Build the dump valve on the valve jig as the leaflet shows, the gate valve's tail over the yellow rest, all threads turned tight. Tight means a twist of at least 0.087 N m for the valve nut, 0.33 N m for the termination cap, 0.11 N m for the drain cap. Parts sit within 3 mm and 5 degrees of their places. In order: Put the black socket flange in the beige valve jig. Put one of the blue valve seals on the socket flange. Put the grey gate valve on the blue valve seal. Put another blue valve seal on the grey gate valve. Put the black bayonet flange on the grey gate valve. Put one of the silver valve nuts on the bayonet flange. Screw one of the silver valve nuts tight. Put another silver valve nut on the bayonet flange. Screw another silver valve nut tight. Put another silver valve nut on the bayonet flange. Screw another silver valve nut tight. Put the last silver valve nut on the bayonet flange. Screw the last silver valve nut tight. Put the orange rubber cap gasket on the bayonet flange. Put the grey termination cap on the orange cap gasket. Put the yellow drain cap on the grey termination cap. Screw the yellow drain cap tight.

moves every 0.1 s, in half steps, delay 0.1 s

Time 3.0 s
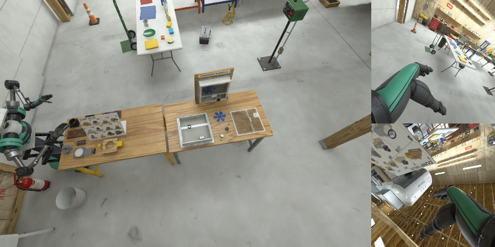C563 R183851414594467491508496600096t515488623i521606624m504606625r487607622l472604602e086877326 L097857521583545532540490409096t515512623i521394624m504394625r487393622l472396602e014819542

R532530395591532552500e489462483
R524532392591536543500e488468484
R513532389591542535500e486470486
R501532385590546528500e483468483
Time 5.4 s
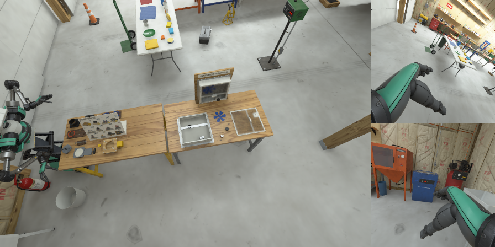C563 R156883319550575456487457411096t515488623i521606624m504606625r487607622l472604602e066861313 L097857521583545532540490409096t515512623i521394624m504394625r487393622l472396602e014819542

R500500500
hold
hold
B502506497
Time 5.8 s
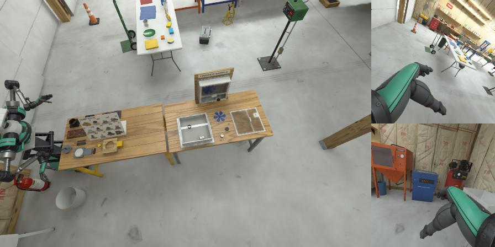C563 R156883319550575457487457411096t515488623i521606624m504606625r487607622l472604602e066861313 L097857521583545532540490409096t515512623i521394624m504394625r487393622l472396602e014819542

B505516490
B509529482
B513541476
B516551470
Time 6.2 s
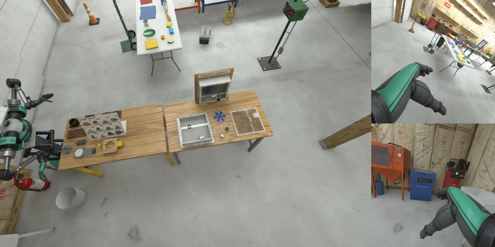C563 R151883322548575455484457411096t515488623i521606624m504606625r487607622l472604602e063861318 L100857525584545530537491408096t515512623i521394624m504394625r487393622l472396602e016819549

B519557466
L500500503 B520561463
B521562462
B520560463
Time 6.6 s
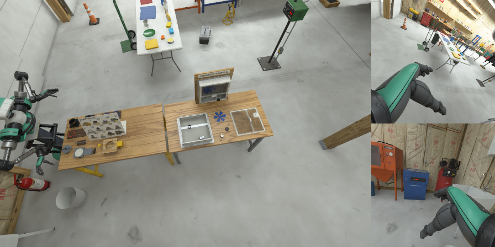C563 R139883335544575450475457413096t515488623i521606624m504606625r487607622l472604602e051861337 L108857543587545521528490404096t515512623i521394624m504394625r487393622l472396602e027819572

B519556466
B516549471
B512539477
B508526484
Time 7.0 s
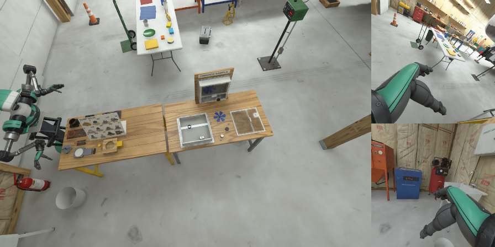C563 R129882347539575446467457416096t515488623i521606624m504606625r487607622l472604602e041861358 L117858557589545512519490402096t515512623i521394624m504394625r487393622l472396602e040819594

B504513491
hold
hold
hold
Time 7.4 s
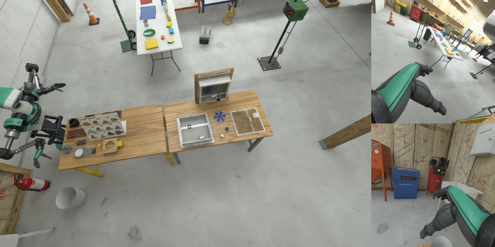C563 R127883349537575446465457417096t515488623i521606624m504606625r487607622l472604602e039861365 L120857559589545510516490402096t515512623i521394624m504394625r487393622l472396602e044819600

hold
hold
hold
hold
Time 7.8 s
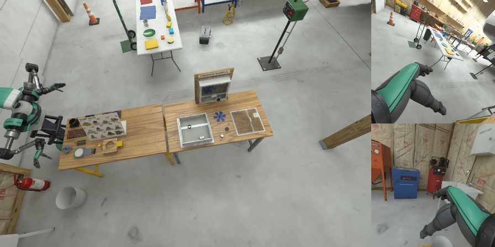C563 R127882349537575446465457417096t515488623i521606624m504606625r487607622l472604602e039861365 L120858559589545510517490402096t515512623i521394624m504394625r487393622l472396602e044819600

hold
Rt500498500i500503499m500501500
Rt500492496i500510495m500506497r500503499l500501499
Rt500484491i500516490m500510493r500508495l499506496
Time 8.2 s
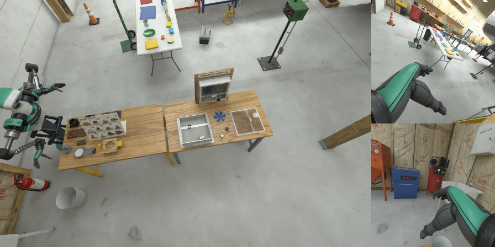C563 R127883349537575446465457417096t515487623i521607624m504607625r487607622l472604602e039861365 L120857559589545511517490402096t515512623i521394624m504394625r487393622l472396602e044819600

Rt503480487i500519487m500519487r500518488l498513490
Rt500483487i500516486m500518486r500520485l498517486
Rt501490491l498515485
Rt498496495m500506494r500508493
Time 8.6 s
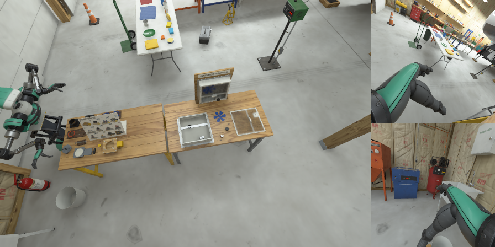C563 R127883349537575446465457417096t516465608i521628609m504628610r487628607l470620590e039861364 L120857559589545511517490402096t515512623i521394624m504394625r487393622l472396602e044819600

Rt497499498m500503498
Rt499501501i500499501m500500501r500499501l501499501
R501494507501496501500t500504505i500495505m500496505r500495504l502496504
R504486518503488503500i500495504
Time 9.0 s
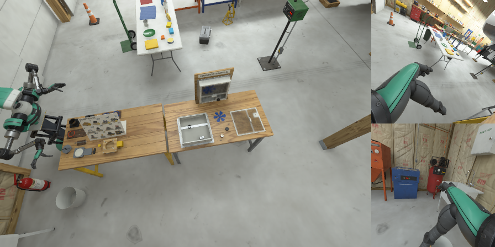C563 R127883349537575446466457417096t514465607i521629608m504630609r487629605l471621589e039861364 L120857559589545511517490402096t515512623i521394624m504394625r487393622l472396602e044819600

R509472541504476504500t501505504i500495504m500494504r500495504
R513456563507462507500t500504503i500495504m500494504r500496504
R519442584508450512500t500504502m500496503
R523436600507444513500t500503502r500498502
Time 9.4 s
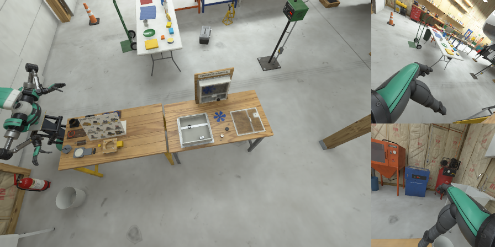C563 R129876359544579457486459410096t515470613i521623613m504623615r487623611l472616594e037860364 L120857559589545511517490402096t515512623i521394624m504394625r487393622l472396602e044819600

R527434610505442511500t500501500m500499500
R530436613503444511500t500497498
R530440615500448508500t500499499i500499500m500499500
R531444617500452506500t500503502i500497502m500498501
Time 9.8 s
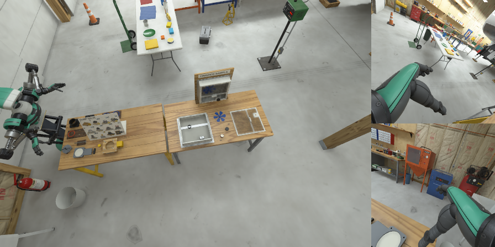C563 R135863383550584478526462411096t515471612i521621615m504621615r487622612l472616594e039859365 L120857559589545511517490402096t515512623i521394624m504394625r487393622l472396602e044819600

R531450620500454503500t500509506i500494503m500497502
R532454621497456500500t500512506i500493503m500496501
R532458621496458498500t500496498i500503498m500502499e572490523
R535462621499458499500t500495497e573482530
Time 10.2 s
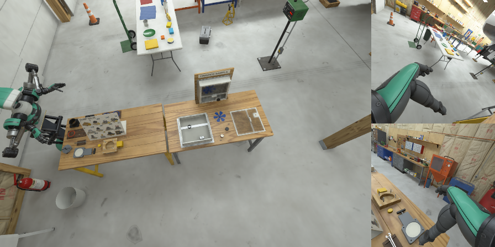C563 R142853408553585493554460425096t515480618i521614618m504617617r487622612l472616593e053859368 L120857559589545511517490402096t515512623i521394624m504394625r487393622l472396602e044819600

R535470624499460499500e573482536
R536478625499462499500
R539484625497462500500
R541492627499462501500
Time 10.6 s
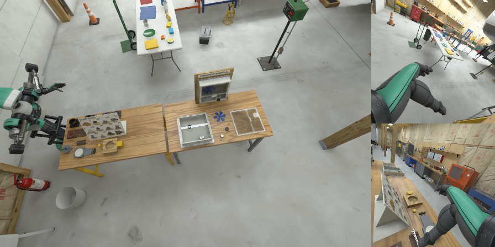C563 R150846438553585508574459447096t515473614i521621614m504621615r487622612l472616593e073855378 L120857559589545511517490402096t515512623i521394624m504394625r487393622l472396602e044819600

R539502625497464506500e568488560
R539512625494464508500e565488565
R542524623493464513500e561496567
R542540620491464517500e558500572
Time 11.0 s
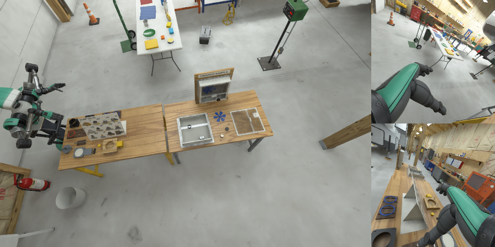C563 R158848465543589517588463470096t515473614i521621614m504621615r487622612l472616593e087853392 L120858559589545511517490402096t515512623i521394624m504394625r487393622l472396602e045819600

R544556613488468522500e552502575
R543570603485470525500e548506579
R539588590484474526500e539516573
R533602576484478526500e532518569
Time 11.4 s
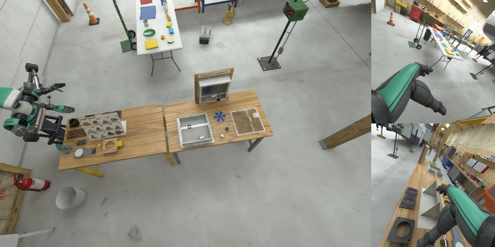C563 R165860484525595516597476491096t515473614i521621614m504621615r487622612l472616593e095853404 L120857559589545511517490402096t515512623i521394624m504394625r487393622l472396602e044819600

R530614557484482524500
R526624542484486521500
R521632525485490517500
R515636510488494514500
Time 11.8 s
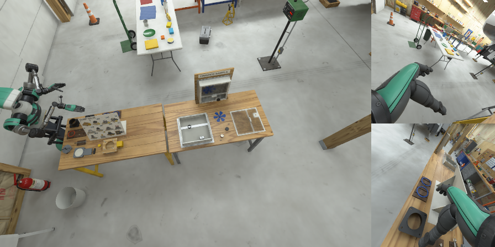C563 R170884496507600506600492506096t515473614i521621614m504621615r487622612l472616593e101858417 L120857559589545511517490402096t515512623i521394624m504394625r487393622l472396602e044819600

R511626497493496510500e501544507
R509612492496498507500e497538497
R504582490497498503500
R502556493
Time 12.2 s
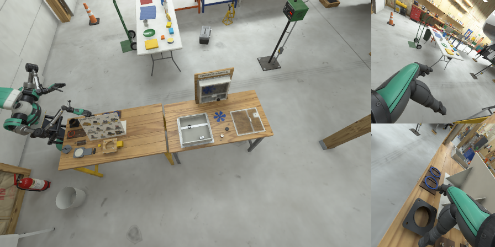C563 R172909496500600500600500509096t515473614i521621614m504621615r487622612l472616593e102867420 L120857559589545510517490402096t515512623i521394624m504394625r487393622l472396602e044819600

R500526497
hold
hold
R499506499
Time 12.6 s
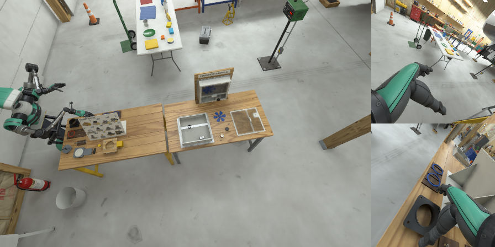C563 R172914495500600500600500510096t515473614i521621614m504621615r487622612l472616593e102871420 L120857559589545511517490402096t515512623i521394624m504394625r487393622l472396602e044819600

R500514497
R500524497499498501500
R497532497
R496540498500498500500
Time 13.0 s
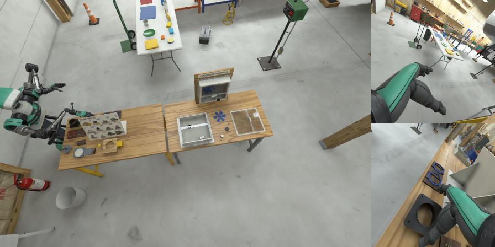C563 R172917495500600500599500510096t515473614i521621614m504621615r487622612l472616593e101872420 L120857559589545511517490402096t515512623i521394624m504394625r487393622l472396602e044819600

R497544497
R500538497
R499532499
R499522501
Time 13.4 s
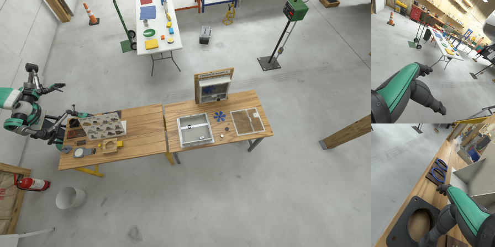C563 R172927494500600500599500511096t515473614i521621614m504621615r487622612l472616593e100877419 L120857559589545511517490402096t515512623i521394624m504394625r487393622l472396602e044819600

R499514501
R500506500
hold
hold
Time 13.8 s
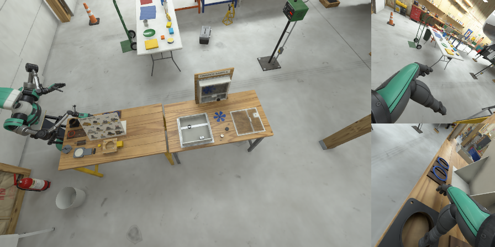C563 R172928495500600500599500511096t515473614i521621614m504621615r487622612l472616593e100877420 L120857559589545511517490402096t515512623i521394624m504394625r487393622l472396602e044819600

R500492500
R497482500e501486499
R496460501e503478497
R489442503e503474494
R470434509500498500500e502474490
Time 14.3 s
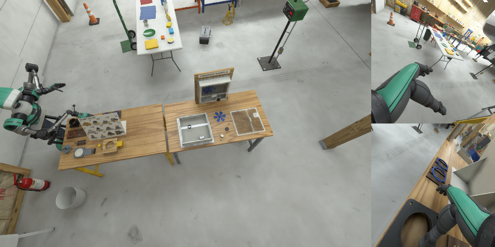C563 R171925495500600500599500511096t515473614i521621614m504621615r487622612l472616593e101875419 L120857559589545511517490402096t515512623i521394624m504394625r487393622l472396602e044819600

R452436516500496500500e500476486
R442456520500496500500e499484487
R439484520499496501500
R450504517
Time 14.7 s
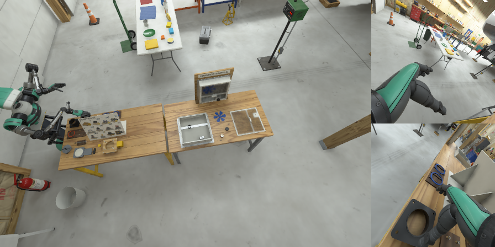C563 R161913498501600500599499513096t515473614i521621614m504621615r487622612l472616593e100870416 L120857559589545510517490402096t515512623i521394624m504394625r487393622l472396602e044819600

R469516511
R486512505500498500500
R496506501
hold
